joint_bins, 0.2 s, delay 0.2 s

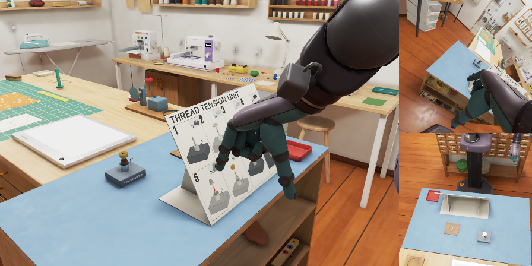R joints -74 20 -2 111 -49 48 105, 291 383 303, 0 0 -100, 100 0 0, 72, tips 15 -12 123, 16 105 124, 6 44 74, -10 40 66, -22 39 60. Torso joints 855. Base. Camera 82 744 546, 60 -70 -39, -76 -65 -1

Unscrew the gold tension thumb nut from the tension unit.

128 129 128 127 128 128 128 190 128 128 128 128 128 128 128 128 128 128 128 128 128 128 128 128 134 138 128
